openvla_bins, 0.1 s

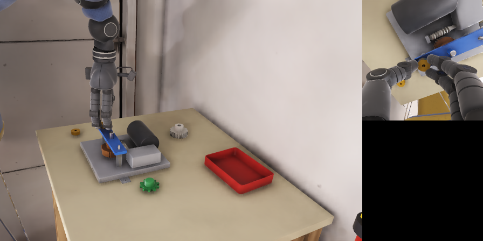R -218 0 960, -9 90 43, -2 43 -90, 15, tips 0 -20 176, 15 18 178, -15 17 177. Camera 1371, 8 -90 -43

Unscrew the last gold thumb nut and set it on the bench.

128 128 128 130 94 110 0 128 128 128 128 128 128 128 128 128
